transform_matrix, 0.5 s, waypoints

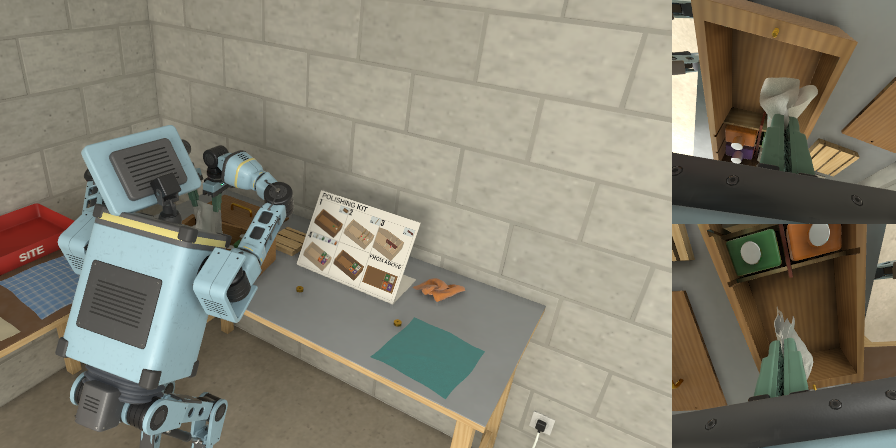R 465 46 209, 1 5 -100, -100 2 0, 3. L 470 143 207, -1 -26 -97, 100 0 -1, 3. Base. Camera -1053 -976 1137, 83 30 -48, 37 -93 6
right matrix: -0.017 -1.000 0.005 0.465 -0.998 0.017 0.053 0.046 -0.053 -0.004 -0.999 0.209; gripper: 0.003
left matrix: 0.002 1.000 -0.009 0.470 0.966 -0.004 -0.257 0.143 -0.257 -0.008 -0.966 0.207; gripper: 0.003
base: 0.000 0.000 0.000

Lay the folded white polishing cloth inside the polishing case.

right matrix: -0.018 -1.000 0.013 0.486 -0.999 0.018 0.050 0.051 -0.050 -0.012 -0.999 0.131; gripper: 0.006
left matrix: 0.010 1.000 -0.013 0.492 0.966 -0.013 -0.258 0.148 -0.259 -0.010 -0.966 0.127; gripper: 0.005
